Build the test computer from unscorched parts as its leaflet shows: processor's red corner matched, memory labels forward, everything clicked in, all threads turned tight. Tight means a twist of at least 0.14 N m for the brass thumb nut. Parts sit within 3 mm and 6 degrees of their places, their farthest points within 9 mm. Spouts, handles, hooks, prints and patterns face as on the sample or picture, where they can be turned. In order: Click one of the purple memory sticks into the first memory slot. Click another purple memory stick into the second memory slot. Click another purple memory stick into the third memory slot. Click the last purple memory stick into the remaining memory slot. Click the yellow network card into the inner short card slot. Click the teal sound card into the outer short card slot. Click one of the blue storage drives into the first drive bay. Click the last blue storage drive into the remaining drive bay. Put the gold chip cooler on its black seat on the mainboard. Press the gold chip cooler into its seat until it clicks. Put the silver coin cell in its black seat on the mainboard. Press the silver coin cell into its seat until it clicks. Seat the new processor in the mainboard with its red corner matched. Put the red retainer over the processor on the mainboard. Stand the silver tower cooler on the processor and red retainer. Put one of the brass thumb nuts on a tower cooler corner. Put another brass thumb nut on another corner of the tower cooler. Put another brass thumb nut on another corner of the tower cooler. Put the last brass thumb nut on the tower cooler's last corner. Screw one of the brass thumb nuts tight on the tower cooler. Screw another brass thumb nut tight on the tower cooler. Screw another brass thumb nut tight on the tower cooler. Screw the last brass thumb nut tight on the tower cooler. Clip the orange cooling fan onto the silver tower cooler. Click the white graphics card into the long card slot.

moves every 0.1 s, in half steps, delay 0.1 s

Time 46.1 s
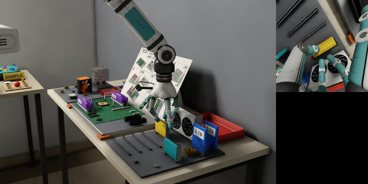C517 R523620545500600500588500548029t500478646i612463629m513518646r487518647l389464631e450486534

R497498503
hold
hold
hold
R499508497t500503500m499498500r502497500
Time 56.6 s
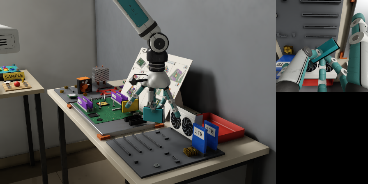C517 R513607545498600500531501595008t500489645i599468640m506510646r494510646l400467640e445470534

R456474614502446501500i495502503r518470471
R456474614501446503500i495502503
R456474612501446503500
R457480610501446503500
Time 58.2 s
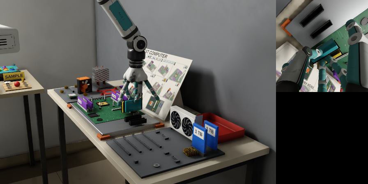C517 R494618595496600499451499587008t500489645i589471645m506510646r494510646l400467640e438478562

hold
R501502498
R503508499503500499500
R501514496
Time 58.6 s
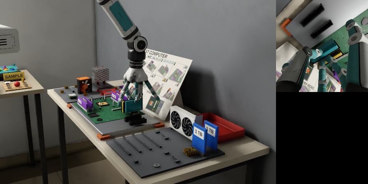C517 R495618595496600499451499587008t500489645i589471645m506510646r494510646l400467640e439479562

R499516497
R499520497
R500520500
R498528499m484470472r516468471
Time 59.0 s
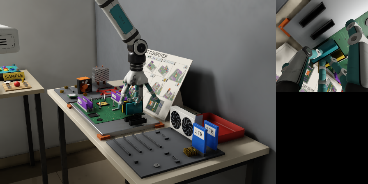C517 R495621595497600500451498587007t500489645i589471645m506510645r494510646l400467640e439482562

R499534497t500535468m481472473r520471472
R497534497
hold
hold
R496514499t500520487m489484488r511484488
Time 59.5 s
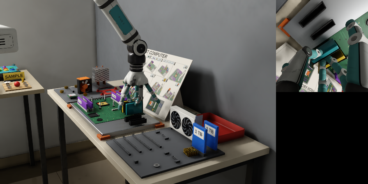C517 R495622595497600500452498587007t500489645i589471645m506510645r495510646l400467640e440482562

R496498499t500500501m500499500r500499500
R498482499t500500499m501500500r500501500
R499464497500502500500t500500499m500500499
R502432488500506500500t500501498m500500499r500500499
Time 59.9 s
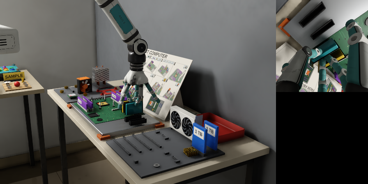C517 R495620595496600500452498587012t500486646i589471645m508512647r494512647l400467640e439481562

R508412475500512500500t500498500i504499498m501501500r498502500l498499498
R524418449500530500500t500493501i513496492m504505500r495505500l494498495
R536436424499548502500i515495491l495499496
R548466405499560502500t500495501i515495490m503504500l488497490
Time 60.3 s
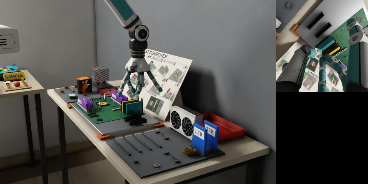C517 R499603587496600500468498595019t500483645i597469641m510514646r491514646l400467640e437466554

R552492394499566502500i512496491m502502501r498502501
R554504390499568502500
R555506391499568502500i504498496l495498496
R554508390499568502500i502499498l497499498
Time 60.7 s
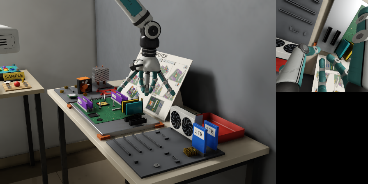C517 R511601564495600502518498598026t500480646i611464631m512517646r488517647l393465634e443468540

R554508390499568502500l496499497
R553510392499568502500i501500499l496499496
R552508394500566500500
R545506406500558500500
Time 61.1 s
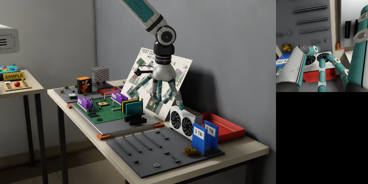C517 R523603540495600505565499576026t500480646i612463630m512517647r488517647l389464631e448476527

R537504422497550501500l499499499
R526504446497536501500
R515502467500520500500
R504498484501508498500
